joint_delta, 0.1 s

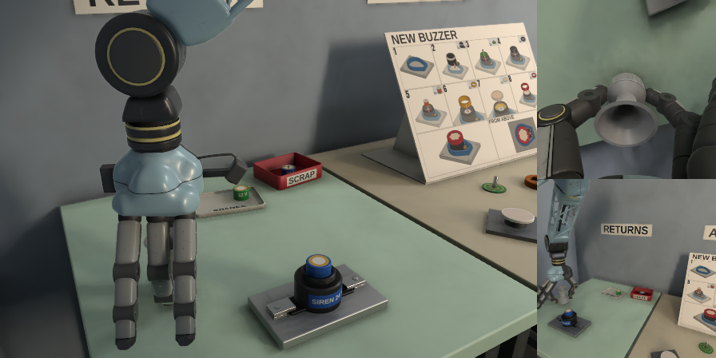R joints 37 52 64 124 -65 51 -90, 576 124 39, 0 0 -100, -94 35 0, 46, tips 0 -36 175, 30 117 164, 0 33 178, -30 119 162. Torso joints 476. Camera 90 199 374, 84 -37 -39, -41 -91 -2

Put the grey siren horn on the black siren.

R552481561509534534407485t500530490i500492506m500456481r500492506
